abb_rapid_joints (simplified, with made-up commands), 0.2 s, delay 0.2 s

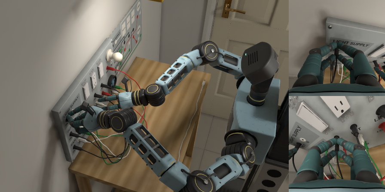R joints 124 -15 -113 65 -121 52 42, 620 192 226, 91 26 -31, 0 -76 -65, 0, tips 19 -6 131, 19 7 130, -19 9 131, -19 -9 131. L joints 135 63 -112 90 -97 47 -51, 649 354 305, 91 -7 -41, 0 -98 17, 0, tips 19 6 131, 19 -6 131, -19 -10 131, -19 8 131. Torso joints 567. Base. Camera 171 964 1169, 23 -66 -71, -94 -34 0
T_ROB_R: MoveAbsJ [123.7,-14.9,-112.8,64.6,-121.2,51.5,41.7], v10, fine, tool0;
T_ROB_R: g_MoveTo 0.0;
T_ROB_R: Set_thumb [18.6,-6.0,130.6];
T_ROB_R: Set_index [18.6,6.6,130.5];
T_ROB_R: Set_middle [-18.6,9.5,131.0];
T_ROB_R: Set_ring [-18.6,-9.1,131.1];
T_ROB_L: MoveAbsJ [134.7,63.1,-112.3,89.7,-97.3,47.2,-51.1], v10, fine, tool0;
T_ROB_L: g_MoveTo 0.0;
T_ROB_L: Set_thumb [18.6,6.3,130.8];
T_ROB_L: Set_index [18.6,-5.8,131.2];
T_ROB_L: Set_middle [-18.6,-10.0,130.8];
T_ROB_L: Set_ring [-18.6,8.1,130.9];
Set_torso [567.0];
Set_base [0.0,0.0,0.0];

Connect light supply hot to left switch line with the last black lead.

T_ROB_R: MoveAbsJ [123.9,-14.8,-112.7,64.9,-121.2,51.6,41.9], v20, fine, tool0;
T_ROB_R: Set_thumb [18.6,-3.7,129.6];
T_ROB_R: Set_index [18.6,1.6,128.2];
T_ROB_R: Set_middle [-18.6,1.9,128.0];
T_ROB_R: Set_ring [-18.6,-2.8,128.0];
T_ROB_L: MoveAbsJ [135.8,65.0,-112.0,92.4,-98.6,48.1,-50.0], v60, fine, tool0;
T_ROB_L: g_MoveTo 5.7;
T_ROB_L: Set_thumb [18.6,13.4,130.8];
T_ROB_L: Set_index [18.6,-12.9,131.1];
T_ROB_L: Set_middle [-18.6,-13.1,130.9];
T_ROB_L: Set_ring [-18.6,13.3,131.1];
Set_base [0.3,0.0,-0.1];
